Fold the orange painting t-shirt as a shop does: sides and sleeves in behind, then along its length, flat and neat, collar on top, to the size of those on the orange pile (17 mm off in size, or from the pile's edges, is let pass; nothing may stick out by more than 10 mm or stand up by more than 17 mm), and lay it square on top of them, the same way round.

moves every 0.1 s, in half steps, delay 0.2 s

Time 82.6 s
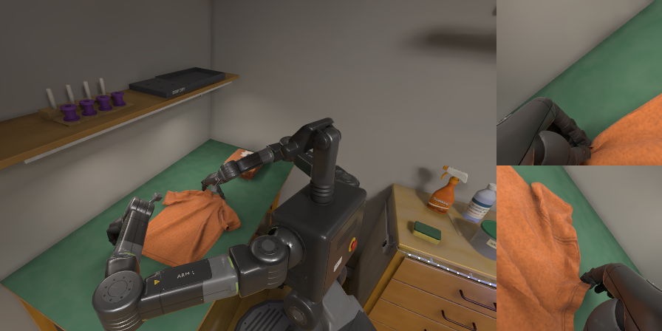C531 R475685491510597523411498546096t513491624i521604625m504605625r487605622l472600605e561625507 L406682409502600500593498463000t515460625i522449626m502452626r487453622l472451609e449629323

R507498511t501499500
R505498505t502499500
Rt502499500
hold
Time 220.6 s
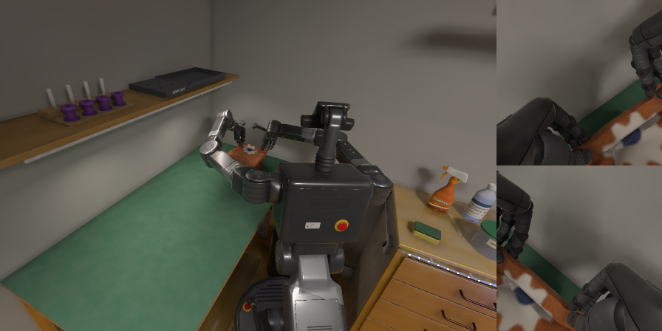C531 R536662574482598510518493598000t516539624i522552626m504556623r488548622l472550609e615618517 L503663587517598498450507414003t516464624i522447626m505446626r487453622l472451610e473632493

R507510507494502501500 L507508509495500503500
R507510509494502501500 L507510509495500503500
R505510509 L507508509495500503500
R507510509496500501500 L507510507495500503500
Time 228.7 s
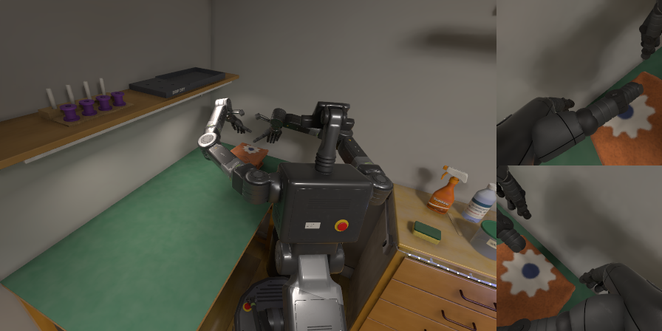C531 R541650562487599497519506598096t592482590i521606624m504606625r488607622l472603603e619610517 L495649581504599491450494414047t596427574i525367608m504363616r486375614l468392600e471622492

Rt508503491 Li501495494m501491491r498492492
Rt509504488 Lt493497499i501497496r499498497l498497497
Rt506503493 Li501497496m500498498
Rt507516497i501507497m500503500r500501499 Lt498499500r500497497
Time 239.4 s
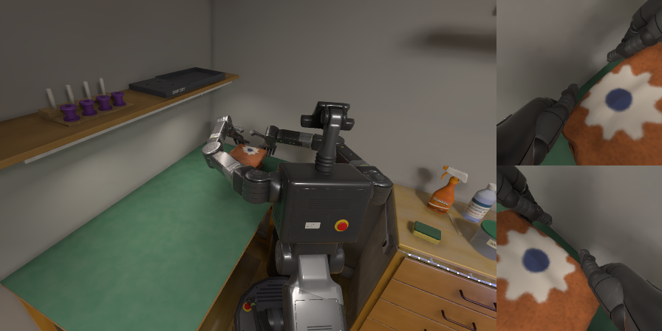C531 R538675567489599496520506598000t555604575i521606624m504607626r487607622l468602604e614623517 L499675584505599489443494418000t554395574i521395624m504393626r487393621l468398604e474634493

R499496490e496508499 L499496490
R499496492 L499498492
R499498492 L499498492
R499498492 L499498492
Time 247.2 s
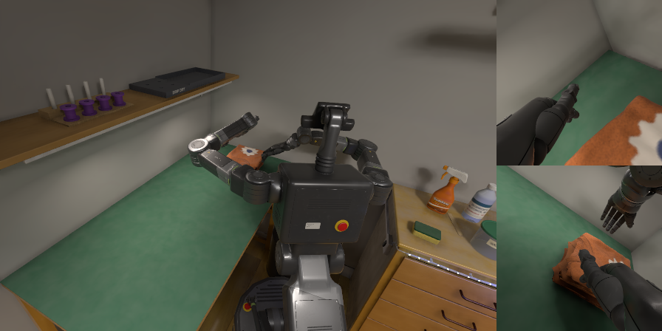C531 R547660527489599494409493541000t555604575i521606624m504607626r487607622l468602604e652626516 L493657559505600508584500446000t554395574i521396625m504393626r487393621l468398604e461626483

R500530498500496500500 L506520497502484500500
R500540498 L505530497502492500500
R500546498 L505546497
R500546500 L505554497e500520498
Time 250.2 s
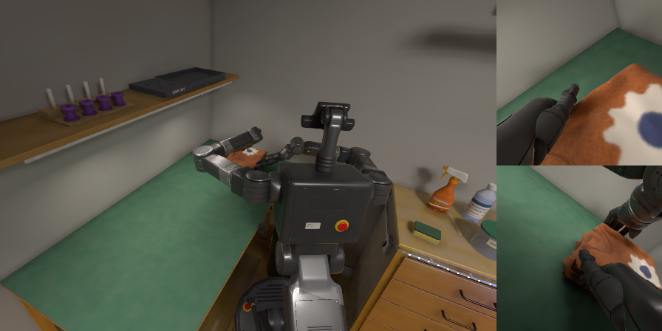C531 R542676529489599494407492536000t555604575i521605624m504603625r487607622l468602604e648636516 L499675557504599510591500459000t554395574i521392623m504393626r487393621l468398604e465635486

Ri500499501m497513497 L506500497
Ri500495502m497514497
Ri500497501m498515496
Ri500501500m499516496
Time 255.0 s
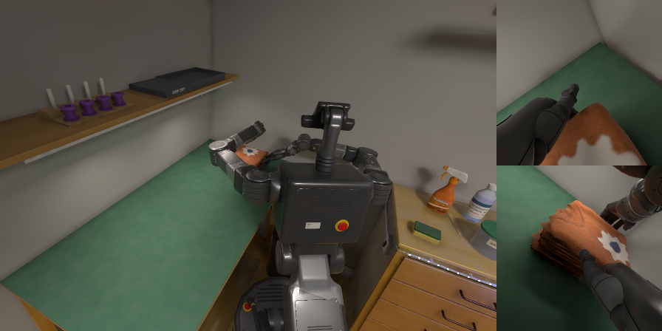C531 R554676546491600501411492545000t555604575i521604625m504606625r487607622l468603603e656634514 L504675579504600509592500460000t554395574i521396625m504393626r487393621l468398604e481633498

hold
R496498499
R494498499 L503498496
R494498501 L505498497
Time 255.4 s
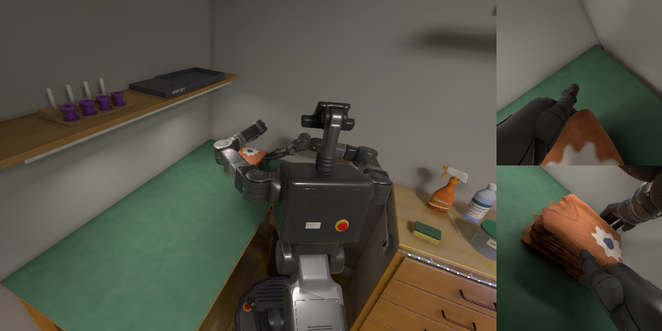C531 R555676549493600505411492546000t555604575i521604625m504606625r487607622l468603603e655634515 L506675582504600509592500460000t554395574i521396625m504393626r487393621l468398604e485633500

R494498501 L506498497
R494498501 L507496495
R494498501
R494498501 L505498495
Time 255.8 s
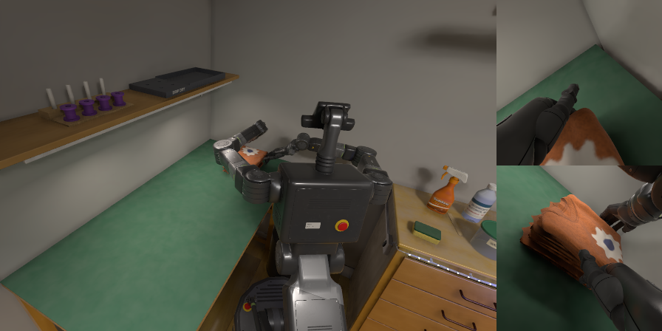C531 R554676550493600505411492546000t555604575i521604625m504606625r487607622l468603603e654634515 L506675582504600509592500460000t554395574i521396625m504393626r487393621l468398604e485633500

R492498501 L505498497500498500500
R492498501 L506498497
R494498501 L505498497
R494498501 L505498495i501497499
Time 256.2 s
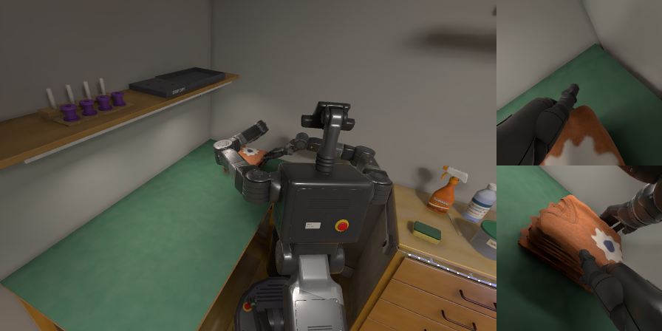C531 R552676550493600505411492546000t555604575i521604625m504606625r487607622l468603603e652634516 L507675581504600509592500461000t554395574i521396625m504393626r487393621l468398604e486633500

R494498501 L505498495
R494498501 L505498497i501497499
R496498501 L505498497i500499500
R496498499 L505498497i499501500
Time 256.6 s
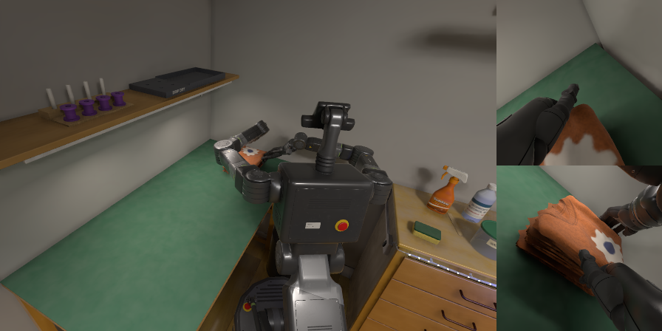C531 R551676551493600505411492546000t555604575i521604625m504606625r487607622l468603603e650634516 L508675581504600509592500461000t554395574i522393624m504393626r487393621l468398604e486633500

R498498500 Li499502501
R498498500 Li499503501
Li499507503m500501500
hold
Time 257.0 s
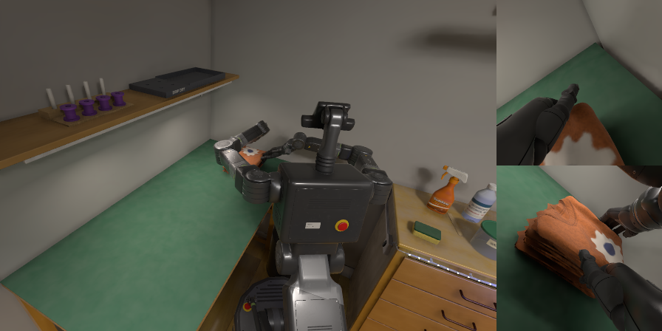C531 R550676552493600505411492546000t555604575i521604625m504606626r487607622l468603603e650634516 L509675580504600509592500461000t554395574i521392623m504393626r487393621l468398604e486633500

Li499508503
Li499508502
Li500506502
R502498498 Li500504501
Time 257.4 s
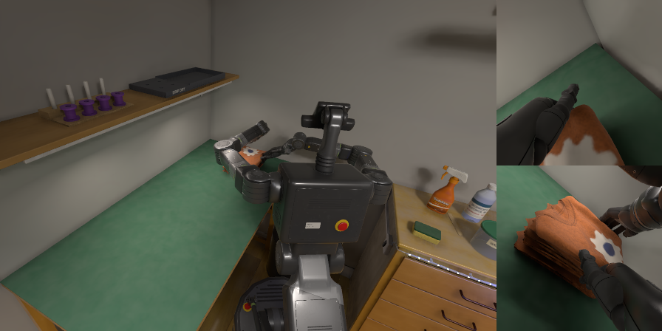C531 R550676552493600505411492546000t555604575i521604625m504604626r487607622l468603603e650634516 L508675581504600509592500461000t554395574i521395625m504394625r487393621l468398604e486633500

R506496497 L500498498i500506502
R511496493 L496498499i500505501
R513496492 L494498501i499499500
R515496492 L492496503i499493498
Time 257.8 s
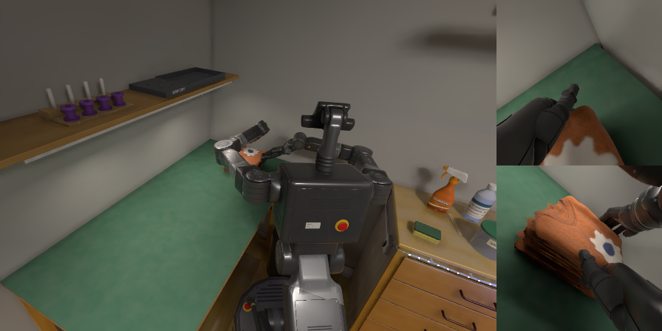C531 R550676551493600505411492546000t555604575i521604625m504605626r487607622l468603603e651634516 L508675581504600509592500461000t554395574i521398626m504394625r487393621l468398604e486633500

R515496492 L490496503i499489496
R515496492 L490496503i500493497
R513498492 L490496503i501500500
R511494493 L492488501
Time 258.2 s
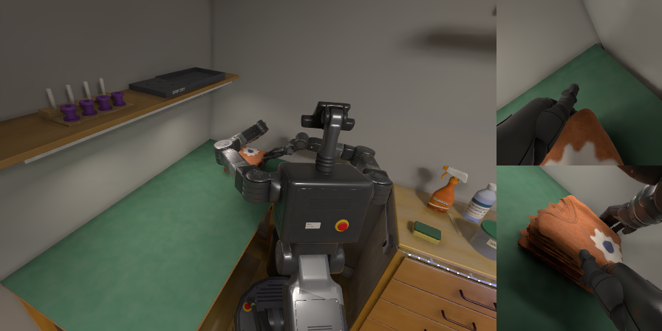C531 R553676550493600505412492546000t555604575i521604625m504606625r487607622l468603603e653634515 L507675581504600509592500461000t554395574i520393624m504394625r487393621l468398604e486633500

R507484495500502500500 L494470499i500503501e500480502
R505470495 L498454498
R503464492500502500500 L499442496
R501462494500502500500 L497442494i500501501
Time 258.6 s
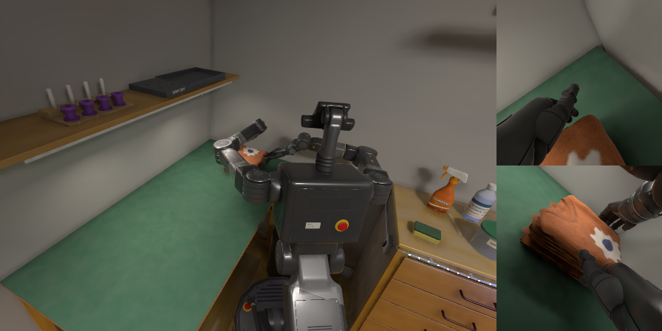C531 R555675549493600505412492546000t555604575i521604625m504606625r487607622l468603603e655633515 L505673582504600509592500461000t554395574i521394624m504394625r487393621l468398604e485631500

R501460494 L497448494500502500500
R501460494500502500500 L497462494500506500500
R501460494500504500500 L495474491500512500500i500499500
R499466492500506500500 L495482489500518500500
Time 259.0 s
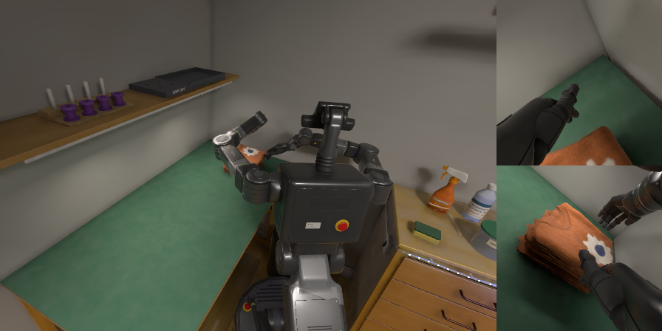C531 R555667548493600505412492547000t555604575i521604625m504606625r487607622l468603603e655629515 L504662581504600509592500461000t554395574i521395624m504394625r487393621l468398604e484626500

R497474492500506500500 L493486489498524502500
R495480491498508500500 L493484489498526502500
R495484493498512500500 L492484487498526500500
R495486493498516500500 L492486485498526500500e469492479
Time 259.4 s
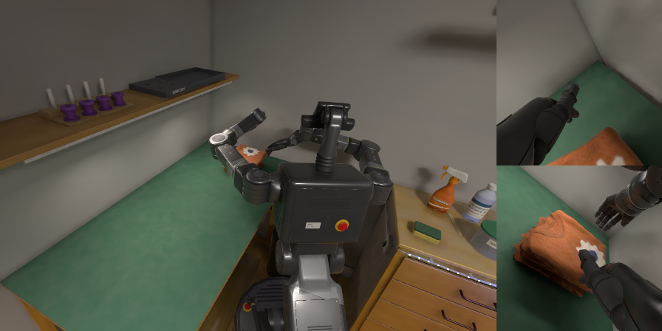C531 R555660547494600506414492551000t555604575i521604625m504606625r487607622l468603603e655625515 L503658580504600508585500448000t554395574i521395624m504394625r487393621l468398604e479625497

R495486491498516500500 L490488482498528500500
R493486489498516500500 L490486482500528500500
R493486491498516500500 L489488480498528500500
R491488491498516500500 L489488478498528500500
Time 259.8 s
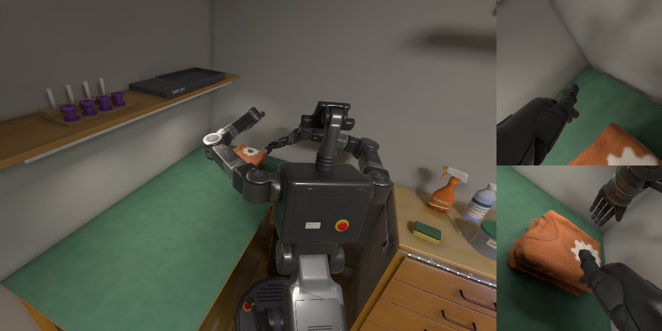C531 R553658546494600504420493560000t555604575i521604625m504606625r487607622l468603603e653623516 L501655577506600505574499433000t554395574i521395624m504394625r487393621l468398604e472624492

R491488491498516500500 L487488478498528500500
R489488490498518500500 L487488476498528500500
R489488490498518500500 L488490474498528500500
R487490490498516500500 L486490474498528502500
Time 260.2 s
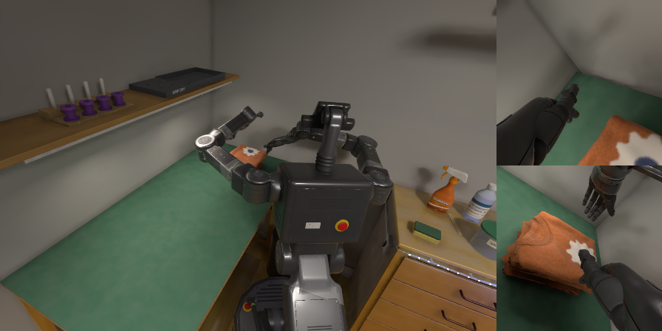C531 R551656544495600503428494569000t555604575i521604625m504606625r487607622l468603603e649620517 L498653573507600503559498419000t554395574i521395624m504394625r487393621l468398604e465624487

R488490488498516502500 L486490474500528502500
R487490490498516502500 L486492472498528500500
R485492490498516500500 L484494469498528500500
R485494490496516499500 L484492469498528500500
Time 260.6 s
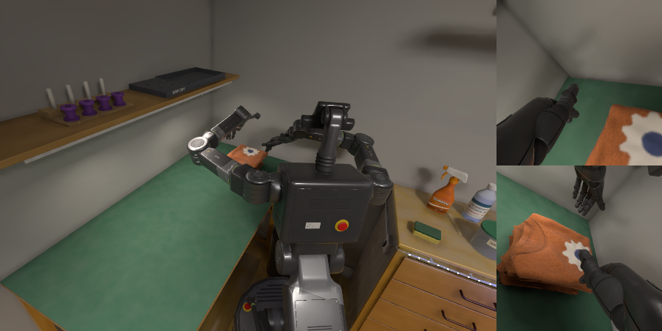C531 R549654543495600502436495576000t555604575i521604625m504606625r487607622l468603603e646619517 L495652568506600501544498410000t554395574i521395624m504394625r487393621l468398604e460625482

R484494488496516499500 L484494469498528500500
R485492490498516500500 L484494469498526500500
R483492490500514500500 L484494468498526500500e476496466
R483494490498514500500 L484494468498524500500
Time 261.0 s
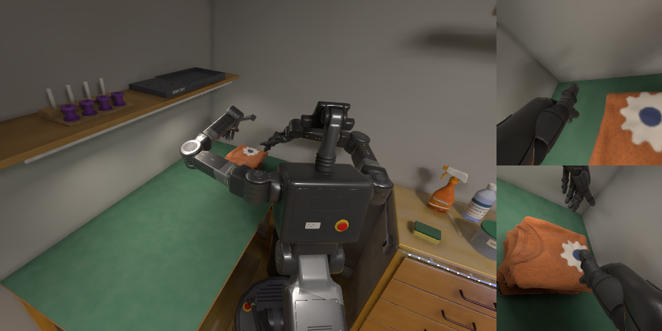C531 R545653540495600500446497584000t555604575i521604625m504606625r487607622l468603603e639616518 L491651562506600498523496403000t554395574i521395624m504394625r487393621l468398604e453626474

R483496490498514500500 L484494468500524500500
R483496490498514502500 L484496469500522502500
R485496490498512502500 L484498469498520502500
R485496490498510500500 L486496472498520500500
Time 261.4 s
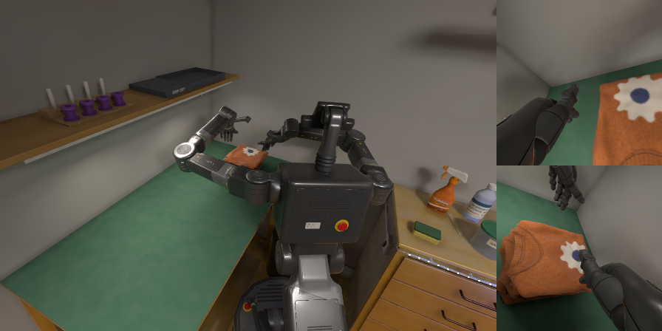C531 R541652539496600500455498589000t555604575i521604625m504606625r487607622l468603603e633615518 L487651555505600496505496400000t554395574i521395624m504394625r487393621l468398604e449625467

R487496492498510500500 L488496472498518500500
R487498492500510500500 L489496474500516500500
R489498494500508500500 L489496476500516500500
R491498495500506500500 L491496481500512500500
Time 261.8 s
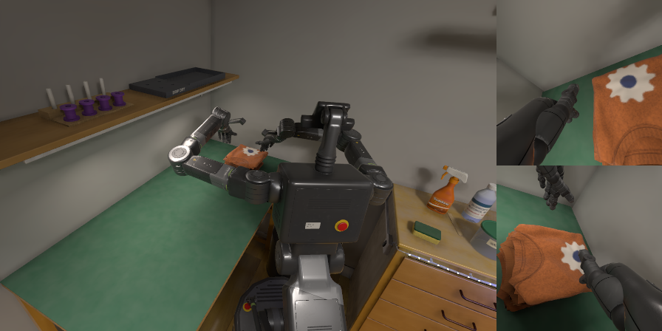C531 R538652537495600498461500592000t555604575i521604625m504606625r487607622l468603603e629614518 L484650550504600494493495400000t554395574i521395624m504394625r487393621l468398604e447626462

L497498490498506500500
R500498498500502500500
hold
L502496498
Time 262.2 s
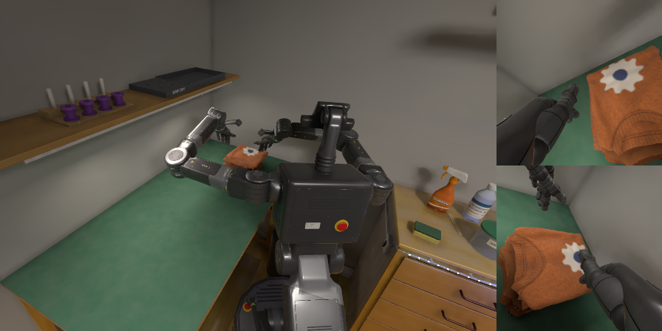C531 R536652537495600499465500594000t555604575i521604625m504606625r487607622l468603603e626613518 L482650547504600494485494401000t554395574i521395624m504394625r487393621l468398604e445626459

hold
hold
Li501498499m500511500r500508501l499510504
Li501508502m500517501r500517503l496510504
Li501507502m500517500r500517503
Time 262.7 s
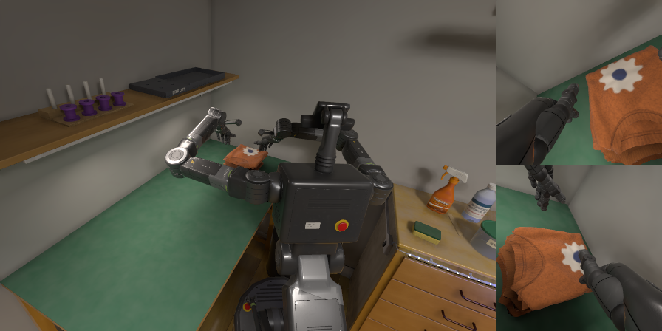C531 R536652537496600498466500594000t555604575i521604625m504606625r487607622l468603603e626613518 L482650547504600493485494401000t554395574i521395624m504394626r487393621l468398604e445626459

Li501503501m500516499r500516501l497499499
Lm500513499r500510499
Li500497499r500507499
Li499500500r500505498
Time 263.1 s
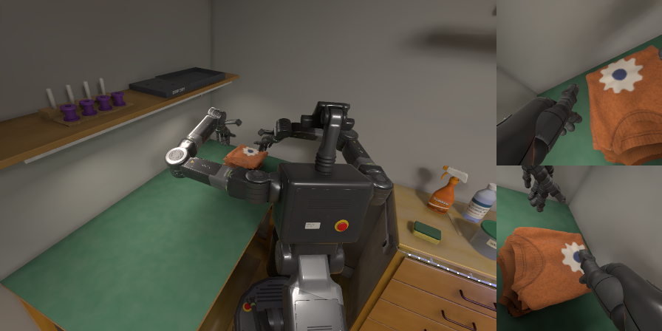C531 R536652537496600498466500594000t555604575i521604625m504606625r487607622l468603603e626613518 L482650547504600493485494401000t554395574i522405627m504414626r487412624l465411609e445626459

Li500499500r500504498
hold
Li500499500
hold
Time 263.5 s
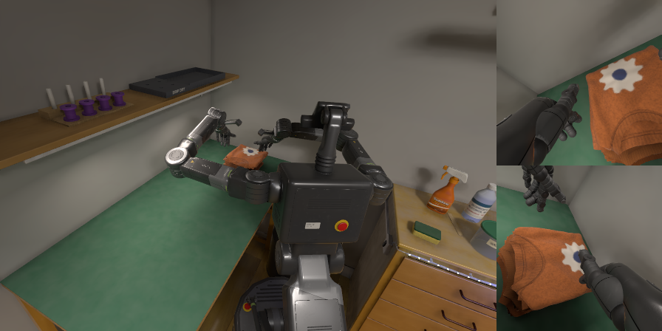C531 R536652537496600498466500594000t555604575i521604625m504606625r487607622l468603603e626613518 L482650547504600493485494401000t554395574i522403627m504422625r487421621l465410609e445626459

hold
R508498501500498500500 L502498502502496500500i500501500
R515498506500494500500 L501498508502490500500
R521498511502492500500 L500498512500486500500i500502500
R524498514502492500500 L502496514500484500500i500504500
R524498514502492500500 L502496514502482500500i500505500
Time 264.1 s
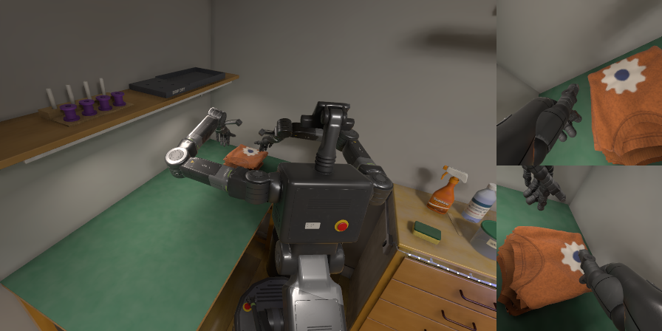C531 R537652538496600498463500593000t555604575i521604625m504606625r487607622l468603603e629614518 L482651548505600494490494401000t554395574i522404627m504422625r487422621l465410609e445626460

R524498514502490500500 L500498514502480500500i500506500
R524498514504490499500 L500498514502480500500i500507500
R526498516504490499500 L502498514502478500500i500507500
R526500518502490498500 L504498515502478500500i500506499
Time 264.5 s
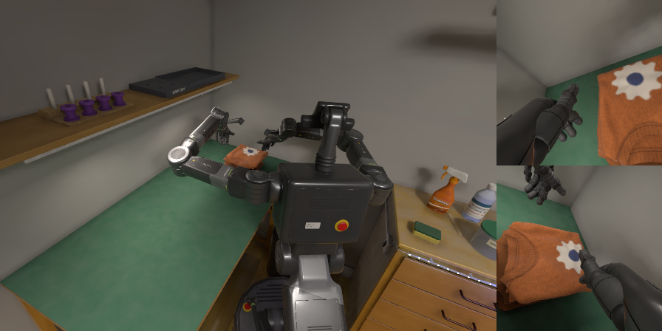C531 R541652540496600500458499591000t555604575i521604625m504606625r487607622l468603603e633614518 L482651551505600495501495400000t554395574i521410627m504422625r487422621l465410609e446626462

R526500518502488498500 L504498515502476500500i500505499
R526500516502488498500 L502500514502476500500i500505499
R526502516504486501500 L504500515502476498500
R528502516504486501500 L504500515502474498500e510494518
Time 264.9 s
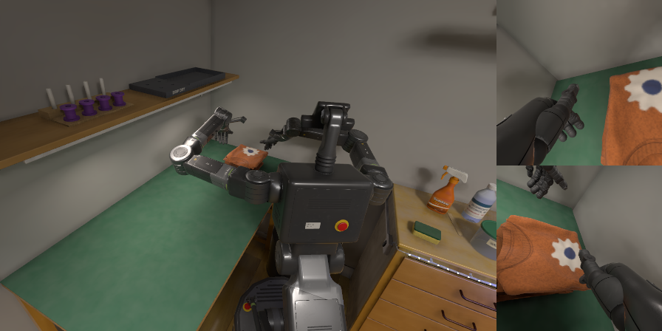C531 R547653545497600502450497587000t555604575i521604625m504606625r487607622l468603603e640615518 L482651555506600497519496402000t554395574i521419626m504422625r487422621l465410609e448626466

R526502516504486499500 L504500515502474500500
R524502516504488499500 L504500513502472500500
R522504515502488498500 L505502511502472500500
R522504513502486498500 L505502511502472500500
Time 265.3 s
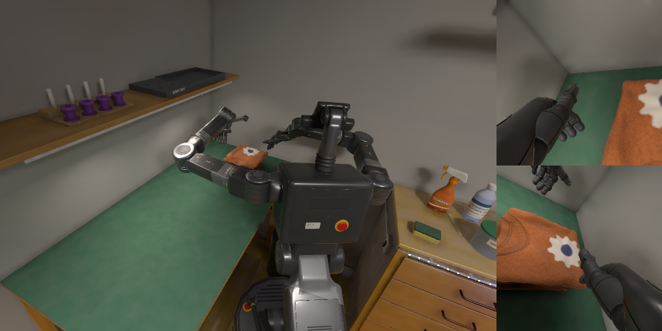C531 R552653548498600504442495581000t555604575i521604625m504606625r487607622l468603603e646617517 L483651558507600500536497407000t554395574i521422626m504422625r487422621l465410609e451625470

R522504513504486501500 L505502511502472500500
R520506513504486501500 L507502509502472500500
R520508513504486499500 L507504507502472500500
R517506510504486499500 L505504507504472499500l499498499
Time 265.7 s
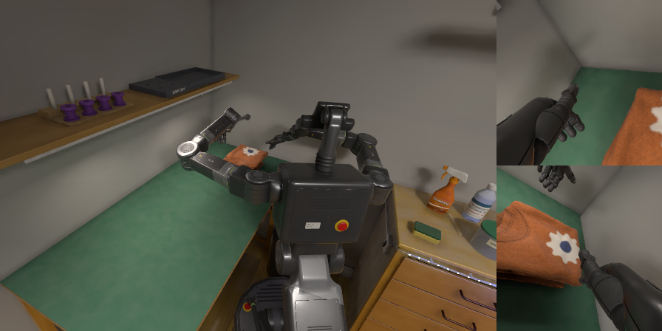C531 R556655552498600506435494575000t555604575i521604625m504606625r487607622l468603603e651619516 L483652561507600503554498416000t554395574i521422626m504422625r487422621l465409609e453625474

R515506510504486499500 L505506507502474498500
R515506510502486498500 L505506507502474500500
R513508510502486498500 L505506505502474500500
R513510508504488501500 L506506503502474500500l499496498
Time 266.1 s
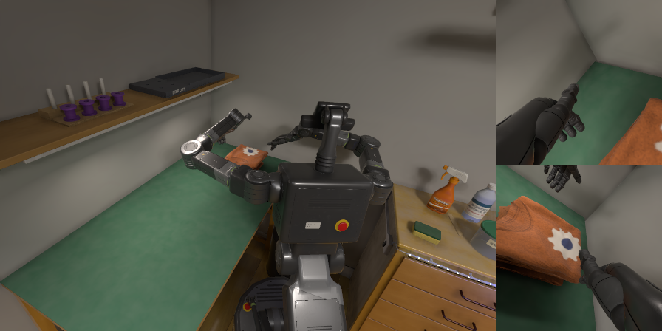C531 R559656554498600508428493569000t555604575i521604625m504606625r487607622l468603603e654620515 L484654563507600506568499426000t554395574i521422626m504422625r487422621l465411609e456626477

R511510506504488501500 L504506503502474500500e516498518
R509508505502488498500 L506508503502474500500
R505508505502490498500 L504506501502476500500
R505514505502494500500 L504508501502478500500
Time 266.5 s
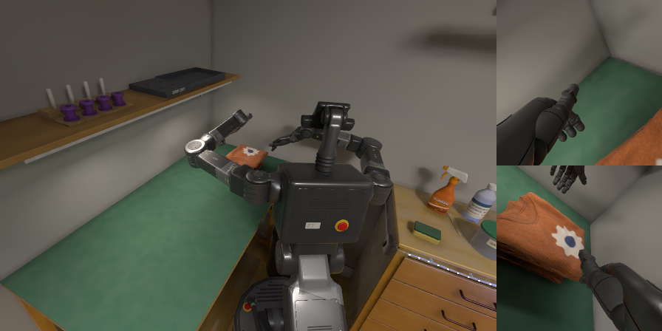C531 R561659556498599510421492561000t555604575i521604625m504606625r487607622l468603603e657623515 L484656564506599509582500442000t554395574i521422626m504422625r487422621l465410609e459626481

R506520503 L504508501502478500500
R506526503 L504514499500484498500
R504528503 L506520499500490498500
R504530503 L505532497500494500500
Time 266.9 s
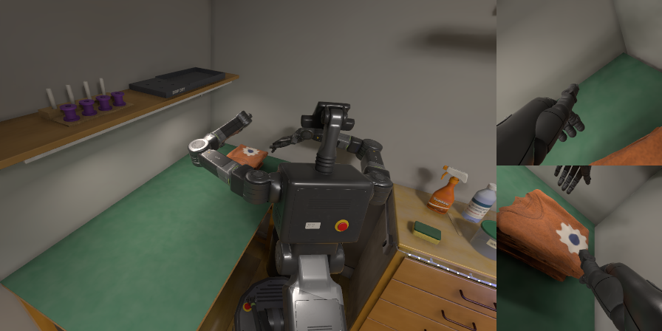C531 R562663558498599511419492558000t555604575i521604625m504606625r487607622l468603603e657625514 L485658565505599511590500456000t554395574i521422626m504422625r487422621l465410609e462627484

R502530500 L506544497
R502526500 L507550495
R502522500 L507544495e499514496
R502512500 L505524497
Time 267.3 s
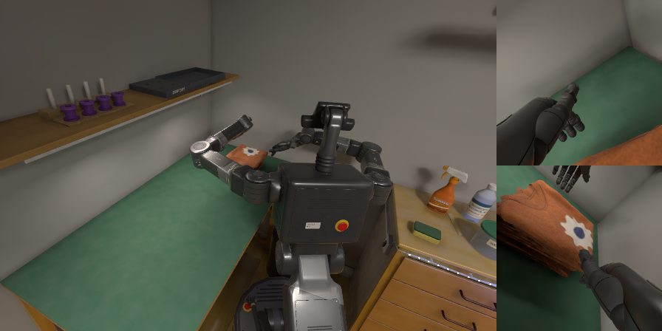C531 R562669558498599511419492558000t555604575i521604625m504606625r487607622l468603603e658628514 L486666565505599511591500459000t554395574i521422626m504422625r487422621l465410609e463632484

L503506496
hold
hold
hold
